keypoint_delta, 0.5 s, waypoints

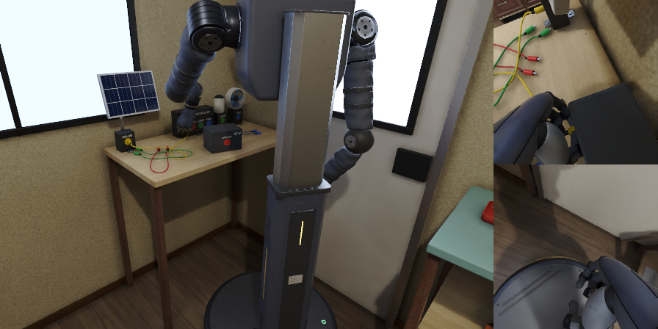R 225 801 1107, -54 78 -31, 64 63 45, 11, tips 18 29 106, 18 65 108, 6 43 74, -10 40 66, -22 39 59. L -279 483 1490, 9 84 54, 54 -50 68, 0, tips 17 -37 106, 18 -57 107, 7 -45 63, -10 -43 56, -22 -42 51. Base. Camera 1319, 1 40 92, 100 -3 0

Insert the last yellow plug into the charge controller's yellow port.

R501500500496497498502503502t500500500i500500500m500500500r500500499l500500501 L499499501501500500501500500t500502500i500498500m500500500r500500500l500500500 B500500500
